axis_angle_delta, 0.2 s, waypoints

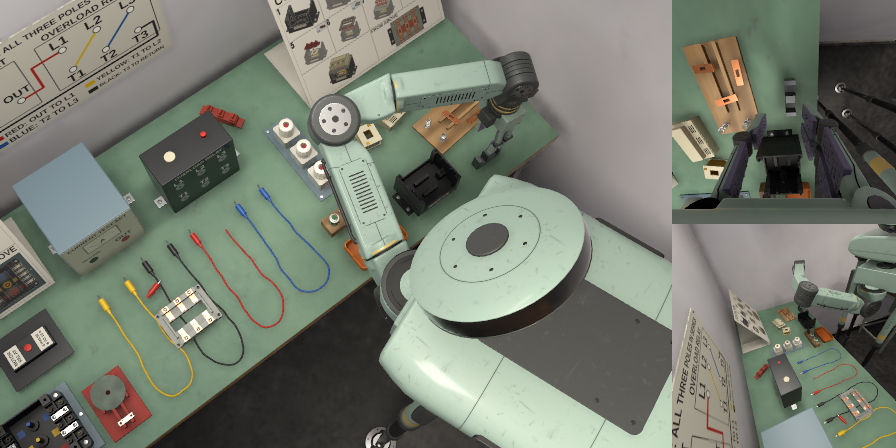R 279 -446 121, 0 1 -100, -91 41 0, 45. Base. Camera 180 390 1623, 17 -30 -94, -84 -54 2

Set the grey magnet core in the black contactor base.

position: -0.7 -0.4 -3.4; rotation: -0.10 0.10 0.99 3.5; gripper: 4.4
base: -0.1 0.0 0.0
